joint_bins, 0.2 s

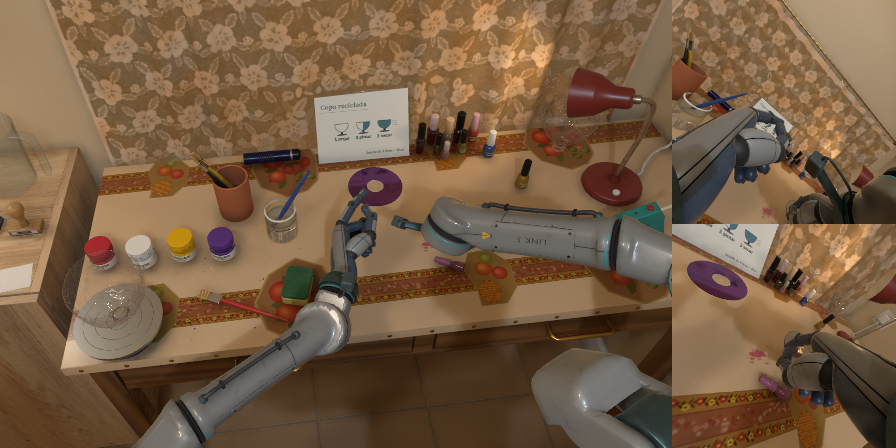R joints 135 9 56 92 73 88 -105, 561 5 802, -1 1 -100, 87 -48 -2, 0, tips 32 78 94, 29 110 115, 6 29 74, -8 26 69, -19 28 64. L joints 122 84 59 138 -15 36 -7, 540 133 923, 52 -85 -2, -85 -52 -11, 0, tips 33 -78 95, 29 -110 116, 5 -29 74, -8 -26 68, -19 -28 64. Torso joints 543. Camera -84 227 1654, 65 -1 -76, -4 -100 -2

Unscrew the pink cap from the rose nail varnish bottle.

127 126 127 127 127 129 131 0 128 128 128 128 128 128 128 128 128 128 128 128 128 128 128 128 127 128 129 127 133 129 0 128 128 128 128 128 128 128 128 128 128 128 128 128 128 128 128
